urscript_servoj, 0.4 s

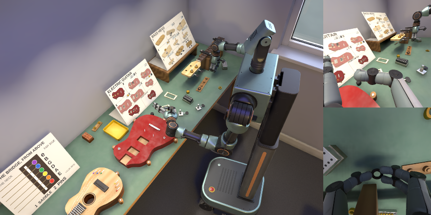R joints -5 58 72 62 -78 -91, 364 -614 42, -3 3 -100, 26 97 2, 16, tips 0 -19 130, 12 13 130, -12 15 131. L joints 2 -5 96 71 -68 1, 525 -1 191, 42 -89 -18, -90 -38 -20, 55, tips 0 -28 107, 12 -100 131, -12 -100 131. Torso joints 790. Base. Camera 57 1094 1497, 29 -60 -74, -93 -37 -6
servoj([-0.0791, 1.0133, 1.2494, 1.0751, -1.3635, -1.5914]) # right
rq_move(223) # right
set_thumb([0.000, -0.019, 0.130]) # right
set_index([0.012, 0.013, 0.130]) # right
set_middle([-0.012, 0.015, 0.131]) # right
servoj([0.0277, -0.0890, 1.6750, 1.2332, -1.1797, 0.0092]) # left
rq_move(143) # left
set_thumb([0.000, -0.028, 0.107]) # left
set_index([0.012, -0.100, 0.131]) # left
set_middle([-0.012, -0.100, 0.131]) # left
set_torso([0.790])
set_base([0.000, 0.000, 0.0000])

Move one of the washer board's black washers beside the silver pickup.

servoj([-0.0205, 0.9593, 1.1195, 1.0128, -1.2997, -1.6962]) # right
rq_move(254) # right
set_thumb([0.000, -0.016, 0.128]) # right
set_index([0.012, 0.011, 0.129]) # right
set_middle([-0.012, 0.012, 0.130]) # right
servoj([0.0278, -0.0888, 1.6745, 1.2341, -1.1796, 0.0084]) # left
set_base([0.000, 0.000, 0.0003])
